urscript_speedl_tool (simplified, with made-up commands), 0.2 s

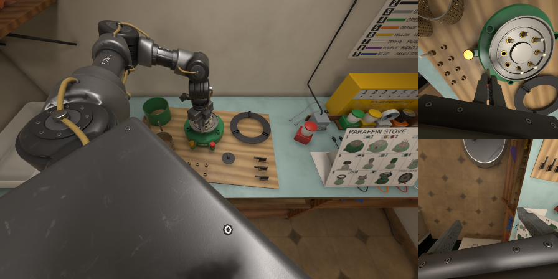R 423 336 -25, 0 100 0, -31 0 95, 110. L -36 601 494, 0 100 0, 68 0 73, 6. Base. Head 43 56. Camera 780, 0 83 57, 100 0 0

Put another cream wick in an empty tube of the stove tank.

right: speedl(in_tool([0.000, 0.000, 0.000, 0.00, 0.00, 0.00]), a=5)
right: rq_move(0)
left: speedl(in_tool([0.056, 0.149, -0.027, 0.00, 0.00, 0.00]), a=5)
left: rq_move(254)
set_base([0.000, 0.000, 0.00])
set_head([0.00, 0.00])
